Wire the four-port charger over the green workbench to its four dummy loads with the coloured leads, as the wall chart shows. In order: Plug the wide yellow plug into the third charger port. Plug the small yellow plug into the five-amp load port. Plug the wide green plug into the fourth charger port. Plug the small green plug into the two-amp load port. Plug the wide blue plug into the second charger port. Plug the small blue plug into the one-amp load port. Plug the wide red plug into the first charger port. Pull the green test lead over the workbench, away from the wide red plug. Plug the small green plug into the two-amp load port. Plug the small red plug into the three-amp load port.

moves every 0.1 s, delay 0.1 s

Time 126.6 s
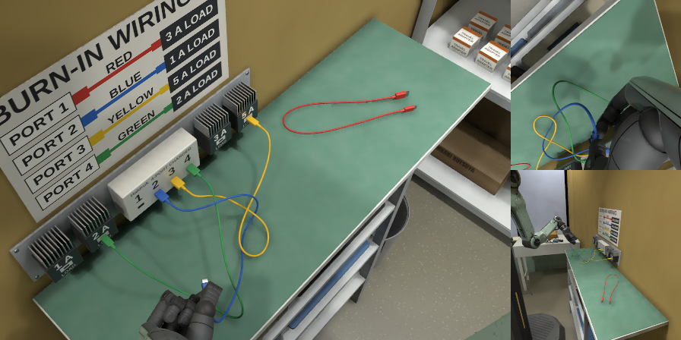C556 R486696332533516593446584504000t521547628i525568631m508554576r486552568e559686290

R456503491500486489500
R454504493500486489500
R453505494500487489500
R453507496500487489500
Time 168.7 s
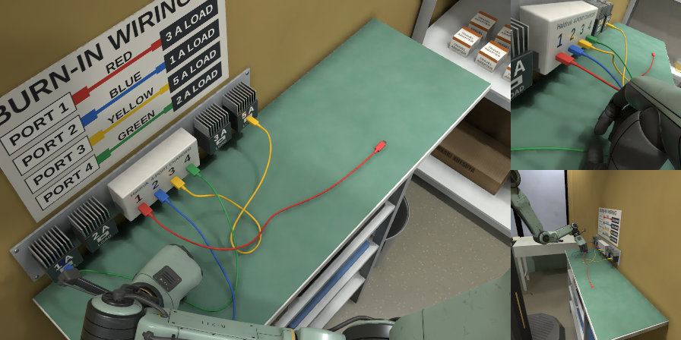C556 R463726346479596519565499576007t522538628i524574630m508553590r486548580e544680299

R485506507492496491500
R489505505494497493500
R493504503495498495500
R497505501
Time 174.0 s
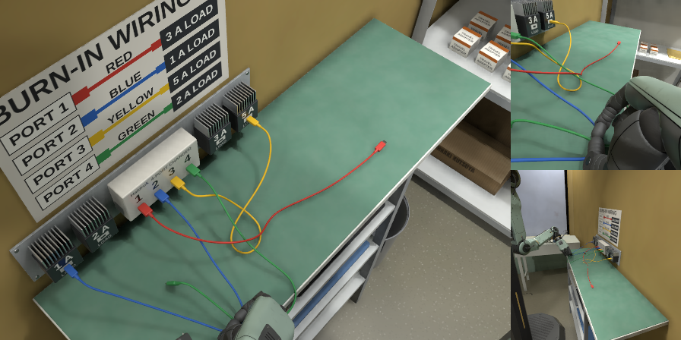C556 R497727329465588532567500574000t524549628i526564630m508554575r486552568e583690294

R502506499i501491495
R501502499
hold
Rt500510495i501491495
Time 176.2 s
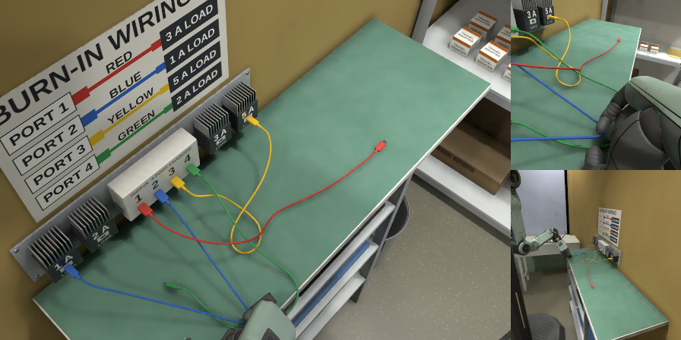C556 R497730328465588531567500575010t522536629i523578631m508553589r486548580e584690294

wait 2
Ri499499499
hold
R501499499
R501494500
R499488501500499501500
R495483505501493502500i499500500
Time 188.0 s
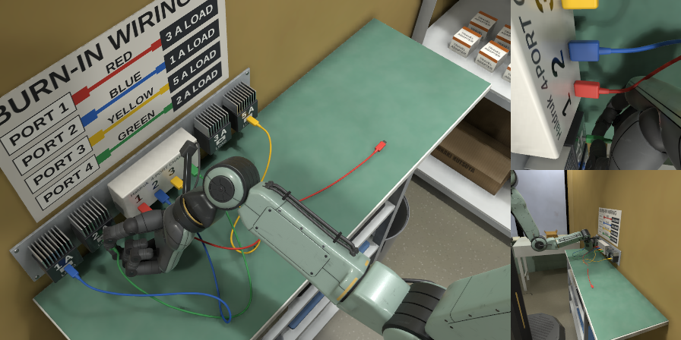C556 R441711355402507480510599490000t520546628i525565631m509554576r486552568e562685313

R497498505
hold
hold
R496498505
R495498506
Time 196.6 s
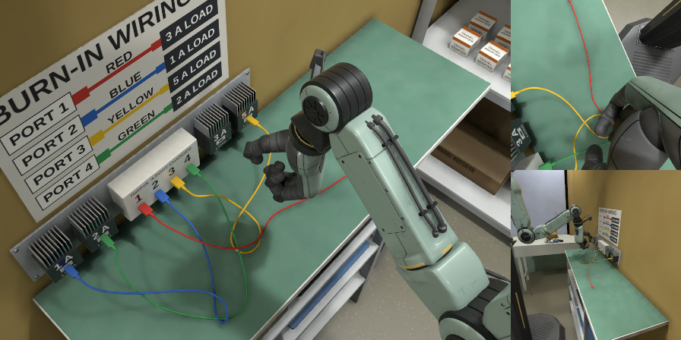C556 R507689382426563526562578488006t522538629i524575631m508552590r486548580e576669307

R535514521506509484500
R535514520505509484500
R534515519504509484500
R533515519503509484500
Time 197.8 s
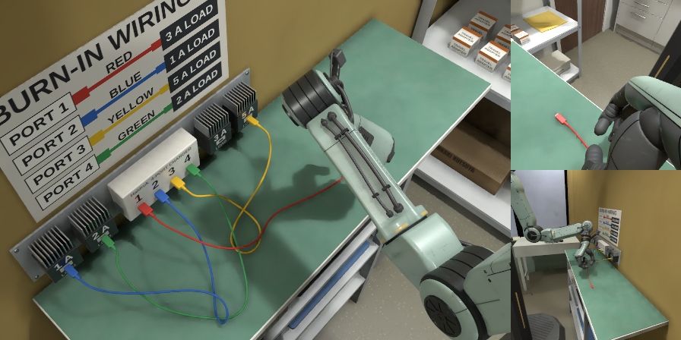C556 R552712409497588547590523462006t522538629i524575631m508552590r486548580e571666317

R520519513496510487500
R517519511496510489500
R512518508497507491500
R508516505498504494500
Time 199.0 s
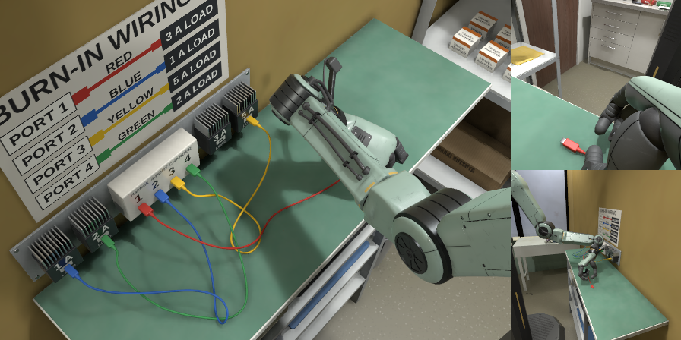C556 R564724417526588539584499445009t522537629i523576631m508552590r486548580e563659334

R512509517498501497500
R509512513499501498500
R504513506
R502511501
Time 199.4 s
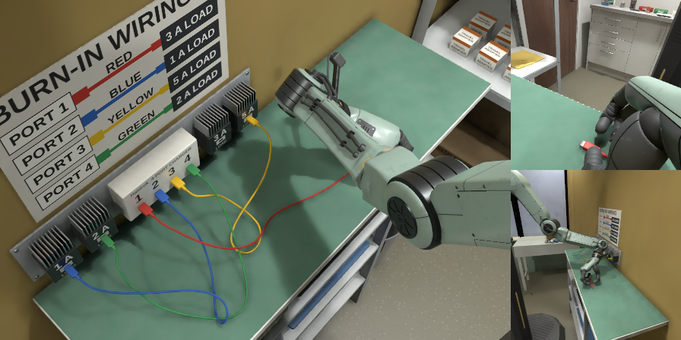C556 R569729423530588537583495444011t522535629i523577631m508552590r486548580e561654343

R501507500500500500500
R500506500
R500506500
R500505499
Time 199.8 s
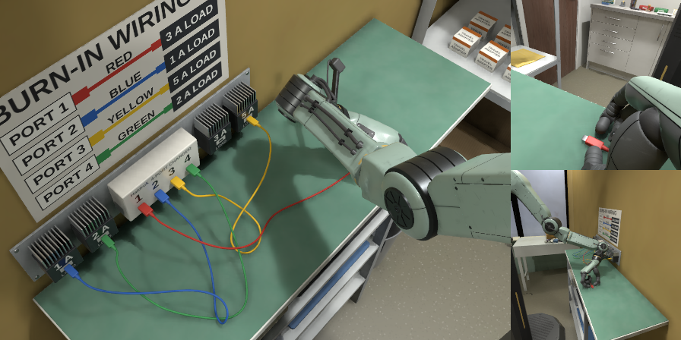C556 R569732423530588537583495444010t523536628i523577631m508552590r486548580e560652346

hold
hold
Ri500498500
Rt499503501i501495500
Ri501495500
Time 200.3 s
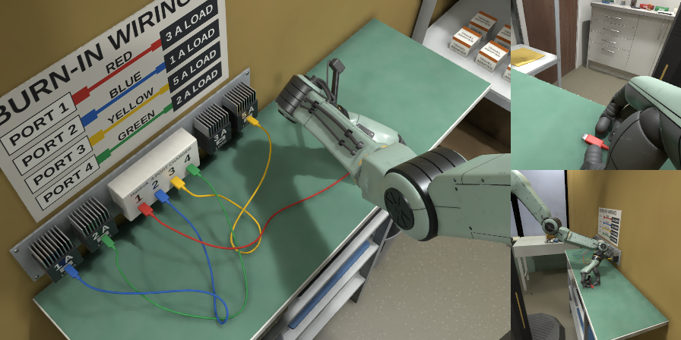C556 R568732423530588537583495444009t524537628i523576631m508552590r486548580e560652346

Ri501495500
Rt498502501i500495500
Ri500495500
Ri500495500
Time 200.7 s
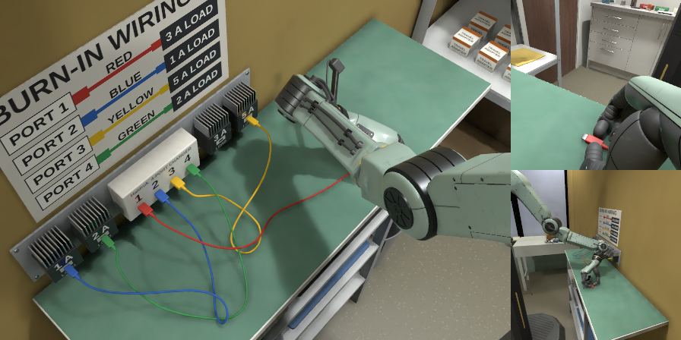C556 R568732423530588537583495444003t524540628i524571631m508552590r486548580e560652346

Rt498499501i500499500
Rt498500500i500498498m500500499r500500499
Rt499502499i501497497m500500497r500500497
Rt499504499i501495497m500499496r500500496
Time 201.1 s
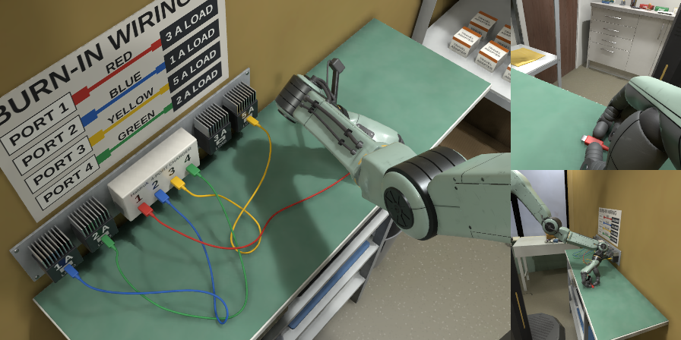C556 R568732423530588537583495444001t524540627i525567630m508552589r486549579e560652346

R501500499m500500496r500500496
R501494498t499505499m500500496r500500497
R501486499t500506498i501495498m500500496r500500497
R501480500t500504499i500496499m500500496r500501497
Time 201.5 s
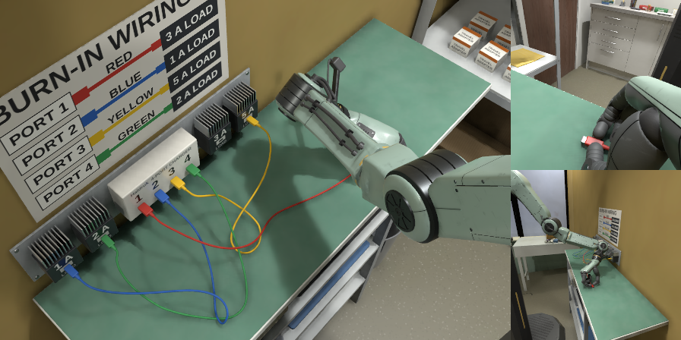C556 R569730423530588536583495444000t523540628i525567630m508552584r487549574e560652345

R500480500m500500496r500501497
R500484500t501505499i501495498m500500496r500501497
R500490500t501506498i501494497m500500496r500501497
Rt501504499i501496498m500501497r500501497
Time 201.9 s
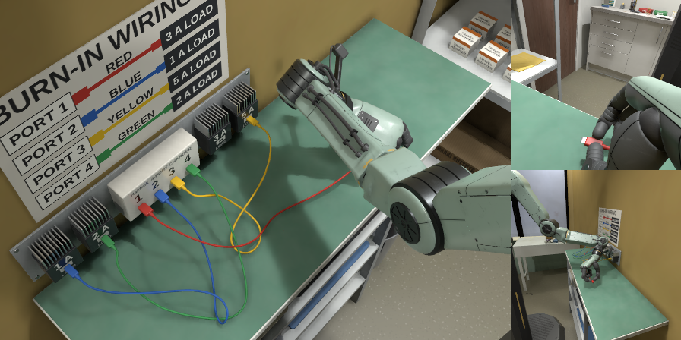C556 R569722423530588537583495444000t523541628i525567631m508552578r486550570e562655342

Rt501502499i501498499m500501499
Rm500501502r500500501
Rm500500503r500500502
Rt500503499i500496499m500500503r500500503
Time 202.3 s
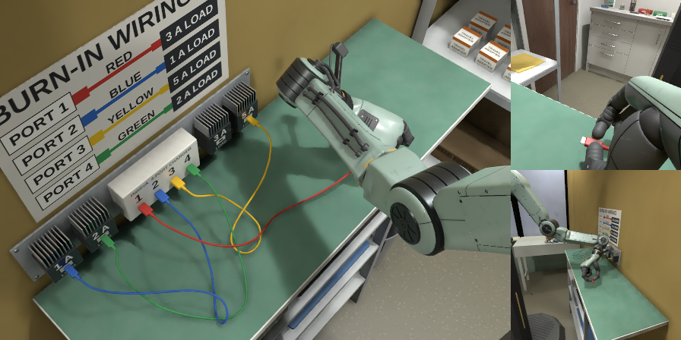C556 R569722423530588536583495444000t523541628i525567631m508553578r486550569e562655342

hold
hold
R497493498499498502500t501505498i501496497
R493485496499496504500m500500499r500500499
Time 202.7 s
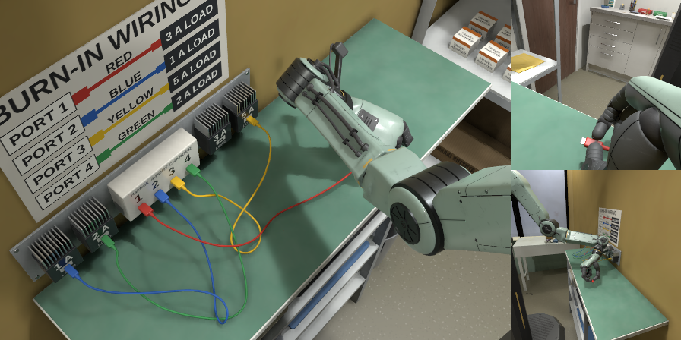C556 R569722423530588536583495445000t523540629i525567632m508553580r486551571e562655342

R488483492499492506500m500500498r500500498
R483484489498488509500t501506497i501494497m500500497r500501497
R481486488498486510500t501507497
R480488489498486510500t501508496i501493496m500501498
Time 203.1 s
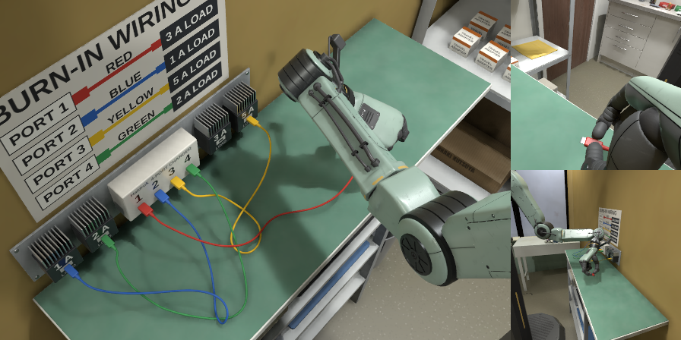C556 R562714419514592537590504457000t523541629i525567631m508553577r486551569e565659334

R479490489498486509500t501509496i501492496r500500499
R478490488498485509500t501510495i501491495
R477491488498485509500t501509496
R478492489499485509500t502510495i502491495
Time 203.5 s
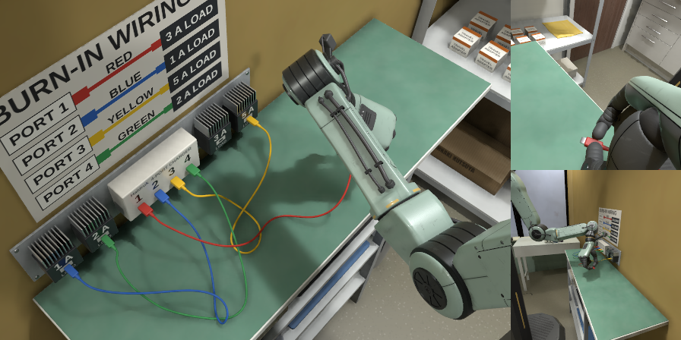C556 R553710414495593535596515475001t523541629i524567632m508554576r486551568e568664324

R478493489500485509500t502511495i502490495
R478494489500484509500t502509496i502492496
R478494490500484508500t501508496
R478495489501484508500t501509496
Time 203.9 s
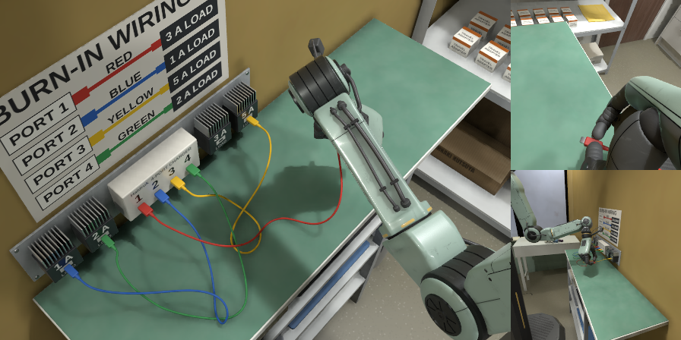C556 R540707408472591530596529501000t524541629i525567632m508554576r486551568e571666317

R478495490502484508500t501508496
R478496490502484508500t501509496i501492495
R477497490503484508500t501508496
R477497490504484508500t501509496
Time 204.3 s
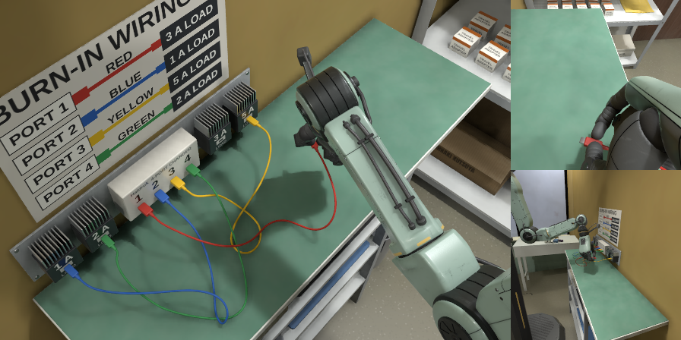C556 R529704404455586523588539525000t524541629i525567632m508554576r486551568e575668311

R477498491504484507500t501510495i501491494
R476498492504485507500i501490494
R475500492505485507500
R475501493506484507500t502511495
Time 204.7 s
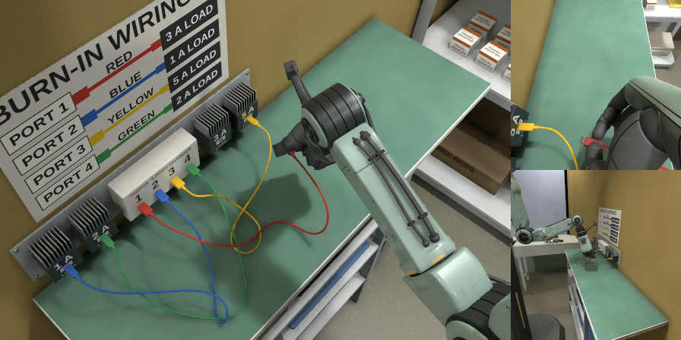C556 R520703400443581517577545545001t523541629i525567632m508554576r486551568e578669306

R474503494506485507500
R474505497506487506500
R479508500504490504500
R486509503502495503500
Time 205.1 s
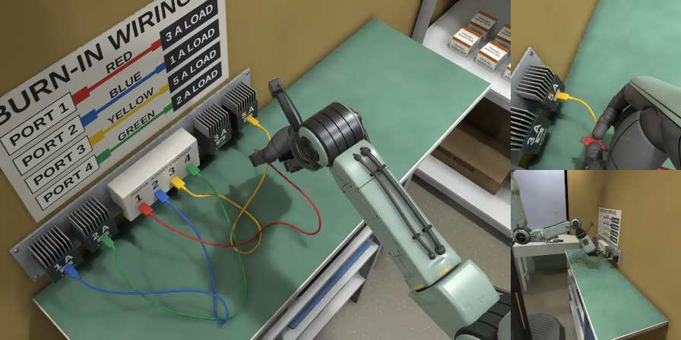C556 R506704397432573508558547567001t524541629i524567632m508554576r486551568e580669302

R493506503501498502500
Rt501509495i502492495
Rt501508496i501493496
Rt501505497i501496497m500500499
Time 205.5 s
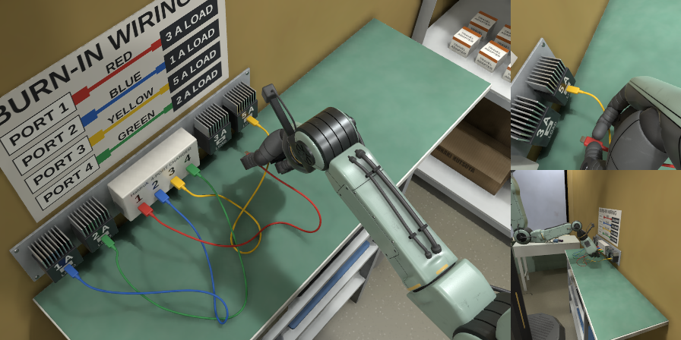C556 R503707397430571507555547569001t524541629i525567632m508554576r486551568e580669302

hold
hold
Rt500505498i501495498m500500501
R498500502501500498500
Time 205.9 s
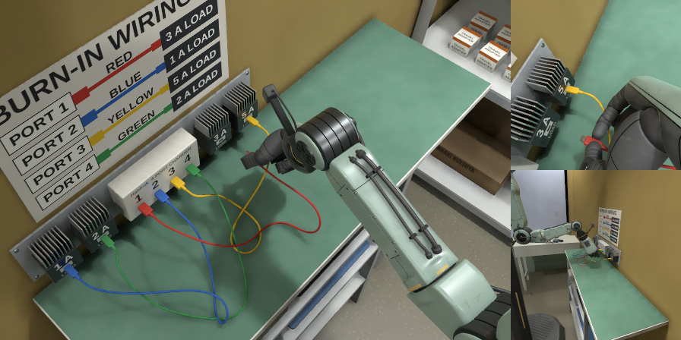C556 R503707397430571507555547569001t525541628i525567631m508554575r486551568e580669302

R495501504503500495500
R493501506504500493500
R492501507504499492500
R492501507505499492500
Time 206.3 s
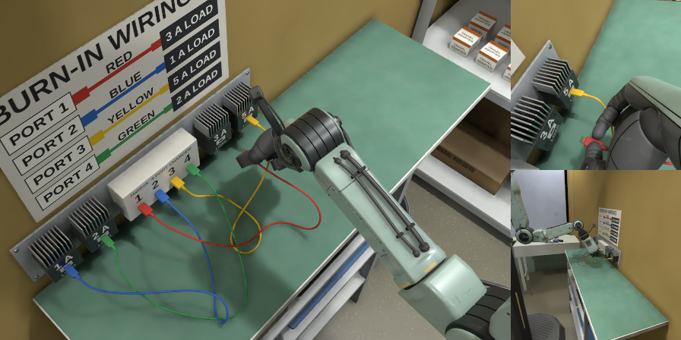C556 R501707400436576510558539571001t524541629i525567632m508554576r486551568e578669304

R492501506505499491500
R493502505505499491500
R492502506505499491500
R492502506505499491500
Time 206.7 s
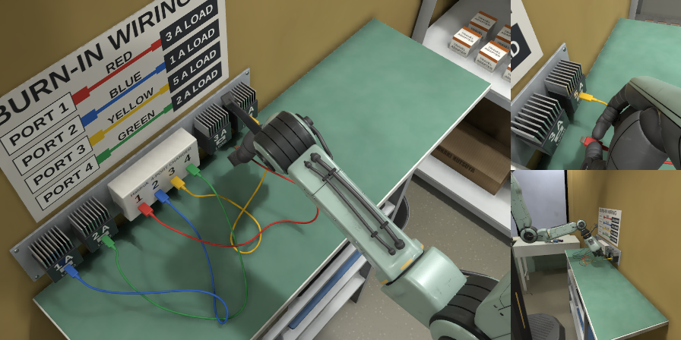C556 R499708402445583515561527574001t524541629i525567632m508554576r486551568e573668308

R493502505505500492500
R493503505505500492500
R493503505505499492500
R492503506504499494500
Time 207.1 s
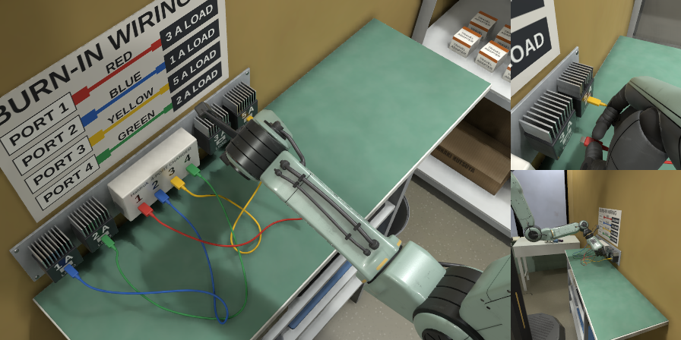C556 R495710405458588522563511577001t524541629i525567632m508554576r486551568e568667310

R494505506
R496504504
R498502502
R500500500
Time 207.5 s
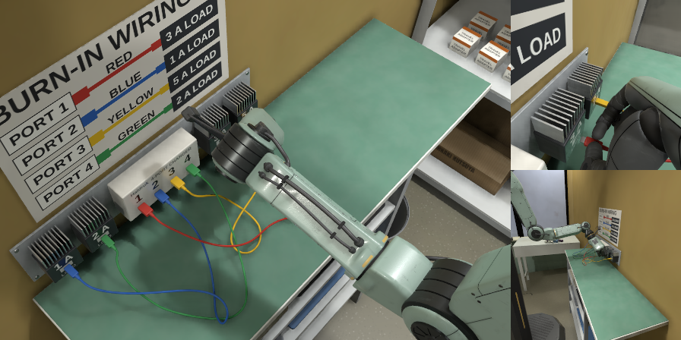C556 R493711408461589524563507577001t524541629i525567632m508554576r486551568e565666312

hold
hold
R499500501
R498500503t501508496i501493496r500500501
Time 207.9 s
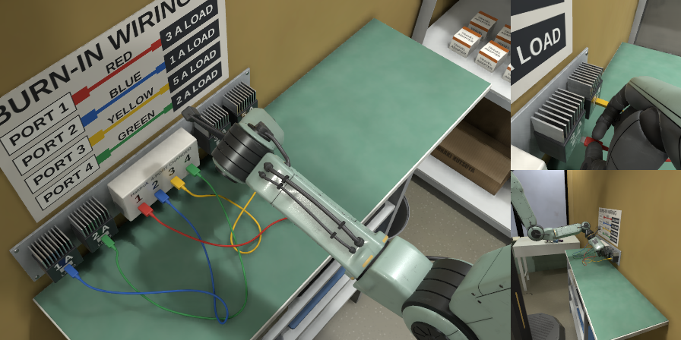C556 R493711408461589524563507577001t524541629i525567632m508554576r486551567e565666312

R498500503t501511495i501490495
R498499502
R498499502t501512494r500500499
R498499502i502489494
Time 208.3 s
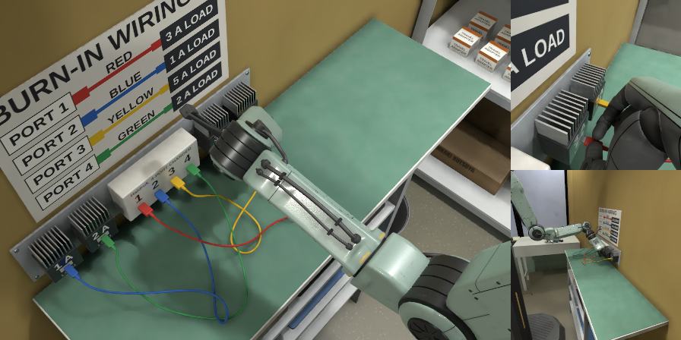C556 R492711409461589524563507577000t524541629i524567632m508554576r486551568e564665313

R497499500
R497500499t502513494i502488493
R496500499t502515493i503486492
R496500499t502517491i503484490
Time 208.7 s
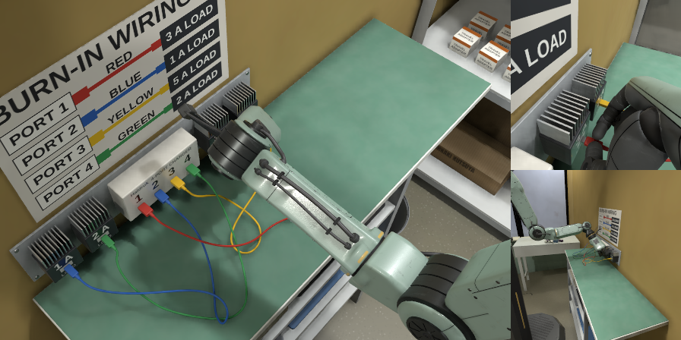C556 R492711409461589524563507577000t524541629i524567632m508554576r486551567e563665314

R496500501t502519490i504482489
R496500502t502520488i502480486
R496500503t503522487i503478485
R497501504
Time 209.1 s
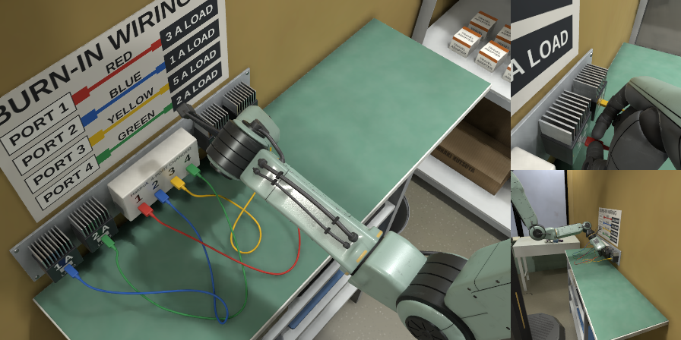C556 R491711409461589524563507577000t523542629i525568633m508554576r486551567e563665314

R496500503
R495500503
hold
R495500502
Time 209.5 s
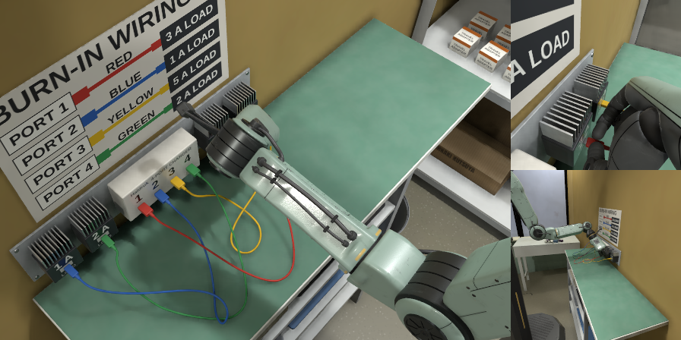C556 R491711410461589524563507577000t521542629i524568633m508554576r486551567e562665315

hold
hold
hold
hold
Rt507522486
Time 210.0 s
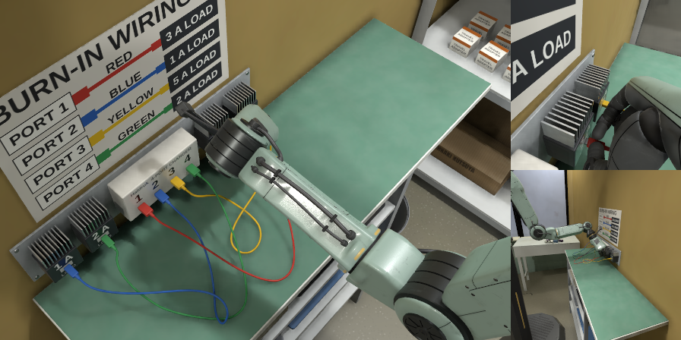C556 R491711410461589524563507577000t521542629i524567633m508554576r486551567e562665315

Rt506519489i504481488
R498500500t502508496i501492496
R499500499t499500500i500501500
Rt499499500
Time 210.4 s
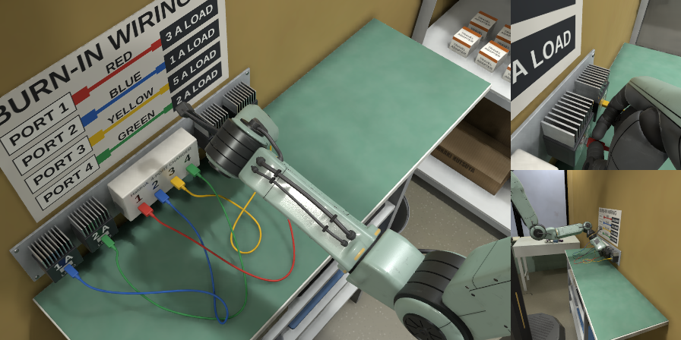C556 R491711410461589524563507577000t522542629i524567633m508554576r486551567e562665315

Ri500501500
Rt500498500i500501500
Rt500497500i500503500
R501501499501502500500t500494500i499507499m500499503r500499502
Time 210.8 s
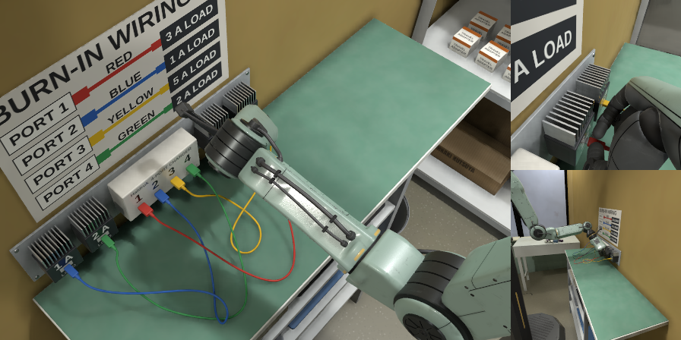C556 R491711410461589524563507577001t521542629i524569633m508554576r486551567e562665314

R501502498503505501500t500494500i499508499m500499507r500499506
R501503498504506501500t500497500i499505499m500500507r500497508
R502503498504506501500t501500500i500501499m500500507r500498508
R502503498504507502500m500499506r500499506
